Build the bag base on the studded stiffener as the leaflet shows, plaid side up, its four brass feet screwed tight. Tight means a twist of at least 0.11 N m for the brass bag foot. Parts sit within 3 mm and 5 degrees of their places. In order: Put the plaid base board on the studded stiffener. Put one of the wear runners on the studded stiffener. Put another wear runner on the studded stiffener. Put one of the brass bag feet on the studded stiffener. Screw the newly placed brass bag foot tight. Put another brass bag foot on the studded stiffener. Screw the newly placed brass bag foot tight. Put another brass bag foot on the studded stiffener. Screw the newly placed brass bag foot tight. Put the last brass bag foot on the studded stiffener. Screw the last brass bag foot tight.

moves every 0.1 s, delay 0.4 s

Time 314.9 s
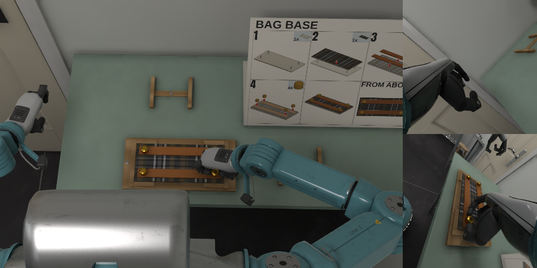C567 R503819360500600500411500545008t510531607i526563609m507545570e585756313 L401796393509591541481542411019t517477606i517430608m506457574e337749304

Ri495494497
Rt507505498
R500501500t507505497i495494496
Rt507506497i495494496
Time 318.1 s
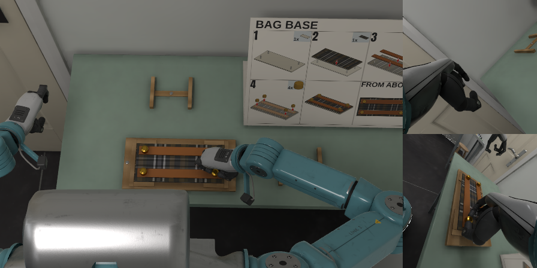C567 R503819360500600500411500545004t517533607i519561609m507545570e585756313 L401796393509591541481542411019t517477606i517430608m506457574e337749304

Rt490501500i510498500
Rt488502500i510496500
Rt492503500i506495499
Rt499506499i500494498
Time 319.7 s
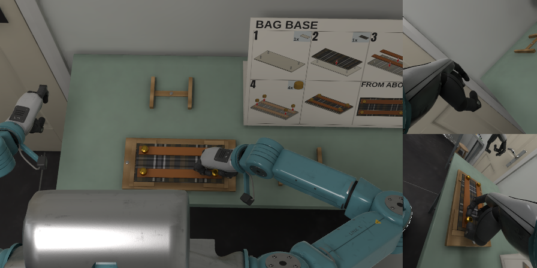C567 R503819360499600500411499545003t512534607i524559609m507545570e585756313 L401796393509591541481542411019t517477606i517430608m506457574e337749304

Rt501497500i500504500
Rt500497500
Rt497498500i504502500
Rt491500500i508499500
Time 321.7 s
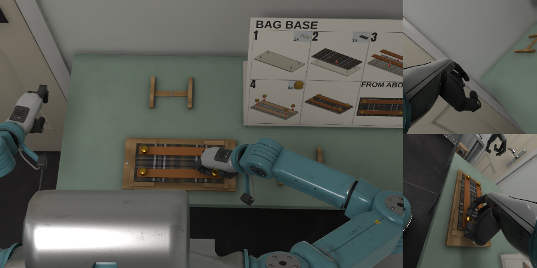C567 R503819360500600500411499545003t513534607i523559610m507545570e585756313 L401796393509591541481542411019t517477606i517430608m506457574e337749304

Rt501497499i499504499
Rt499498499i502503499
Rt493499500i506501500
Rt489501501i510498500
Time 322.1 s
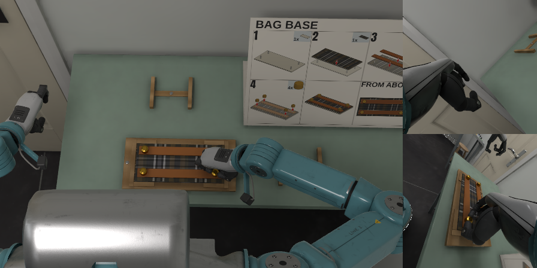C567 R503819360500600500411499545005t518533607i519561609m507545570e585756313 L401796393509591541481542411019t517477606i517430608m506457574e337749304

Rt488503500i509496500
Rt493504500i505495500
Rt500506499i500493499
Rt506509498i496491497
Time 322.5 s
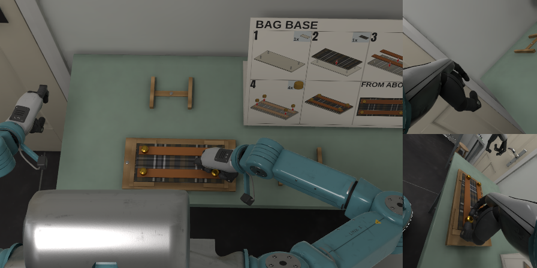C567 R503819360500600500411500545010t517530606i520565608m507545570e585756313 L401796393509591541481542411019t517477606i517430608m506457574e337749304

Rt507509498i495491497
Rt506505499
Rt507505498i495494497
Rt507505497
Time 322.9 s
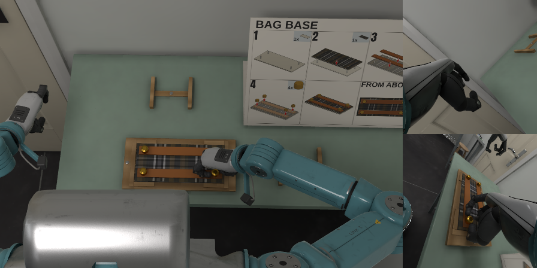C567 R503819360500600500411500545003t506534606i529559608m507545570e585756313 L401796393509591541481542411019t517477606i517430608m506457574e337749304

Rt507505497i494494496
Rt507506496
Rt507506496i495493495
Rt507507496
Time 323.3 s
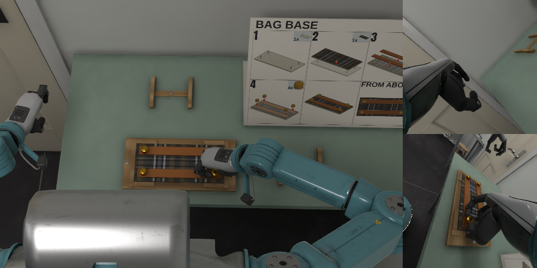C567 R503819360500600500411499545000t509536607i527557609m507545570e585756313 L401796393509591541481542411019t517477606i517430608m506457574e337749304

Ri498492495
hold
Rt501498500i498501499
Rt501497500i499504499
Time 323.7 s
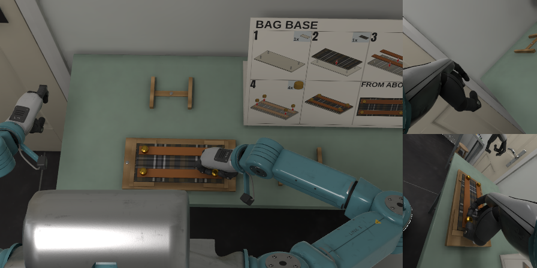C567 R503819360499600500411499545004t515534607i522560610m507545570e585756313 L401796393509591541481542411019t517477606i517430608m506457574e337749304

Rt500497500
Rt495499500i504502500
Rt491500500i509499500
Rt488502500i511496500
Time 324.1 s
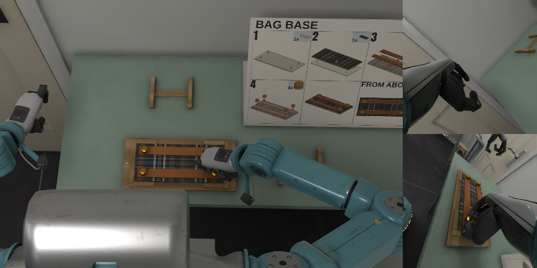C567 R503819360500600500411500545005t518533606i519561609m507545570e585756313 L401796393509591541481542411019t517477606i517430608m506457574e337749304

Rt491503500i507495500
Rt497505499i501494499
Rt504508499i497492498
Rt507510498i495491497
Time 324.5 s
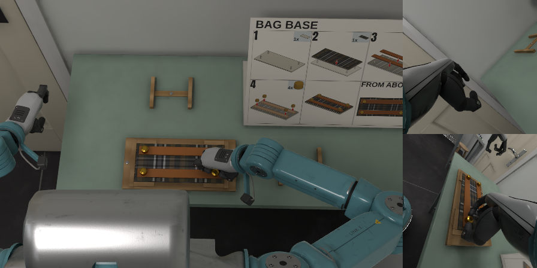C567 R503819360500600500411500545009t514530606i522564609m507545570e585756313 L401796393509591541481542411019t517477606i517430608m506457574e337749304

Rt507506499
R500501500i495494497
Rt507505497i495494496
Rt507505497i495494496
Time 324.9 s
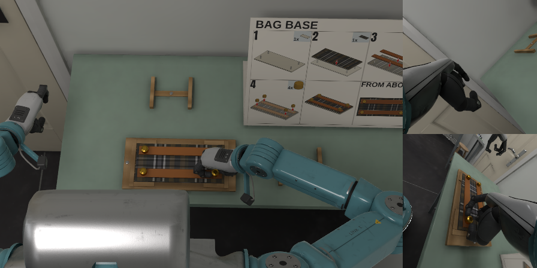C567 R503819360500600500411500545001t507536606i528557608m507545570e585756313 L401796393509591541481542411019t517477606i517430608m506457574e337749304

Rt507506496i495494495
Rt507506496
Rt507507496i495493495
Rt507507497i497492496
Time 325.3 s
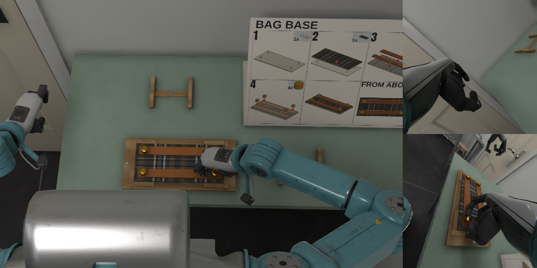C567 R503819360500600500411499545001t510535607i526558609m507545570e585756313 L401796393509591541481542411019t517477606i517430608m506457574e337749304

hold
Rt502499500i499500499
Rt501498499i499503499
Rt500497499i499504499
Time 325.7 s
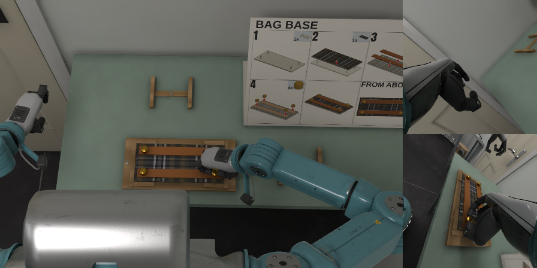C567 R503819360499600500411499545004t515534607i521561609m507545570e585756313 L401796393509591541481542411019t517477606i517430608m506457574e337749304

Rt497498500i502502500
Rt492499500i507500500
Rt489501500i511497500
Rt489503500i509496500
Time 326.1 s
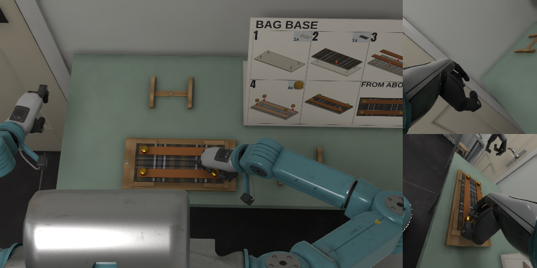C567 R503819360500600500411500545006t519532607i518562609m507545570e585756313 L401796393509591541481542411019t517477606i517430608m506457574e337749304

Rt495504500i504495500
Rt501507499i498493498
Rt506509498i495491497
Rt507507499i495492497
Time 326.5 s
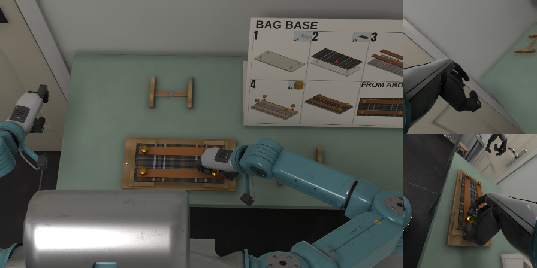C567 R503820360500600500411500545009t511531606i525564609m507545570e585756313 L401796393509591541481542411019t517477606i517430608m506457574e337749304

hold
Rt507505498
Rt507505497i495494496
Rt508505497
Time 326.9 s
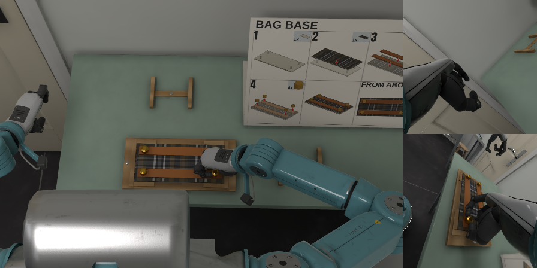C567 R503820360500600500411500545000t507536606i528557608m507545570e585756313 L401796393509591541481542411019t517477606i517430608m506457574e337749304

Rt508506497i495494496
Rt508507496i496493495
Ri496493496
Rt506507496
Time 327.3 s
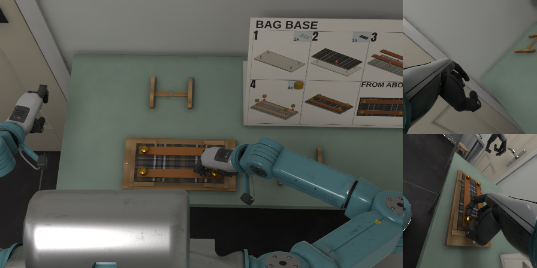C567 R503819360500600500411499545001t510535607i526558609m507545570e585756313 L401796393509591541481542411019t517477606i517430608m506457574e337749304

Rt502499500i498499499
Rt502498499i499502499
Rt501497499i499504499
Rt499498500i501503500
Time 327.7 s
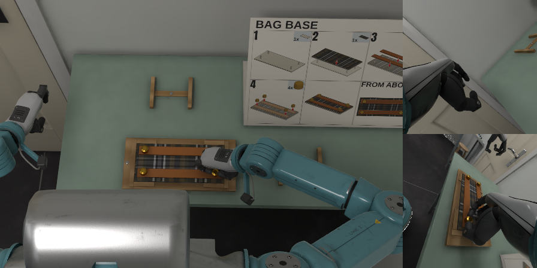C567 R503819360500600500411499545004t516534607i520560609m507545570e585756313 L401796393509591541481542411019t517477606i517430608m506457574e337749304

Rt495499500i506501500
Rt490501500i510498500
Rt488502500i510496500
Rt492503501i506495500
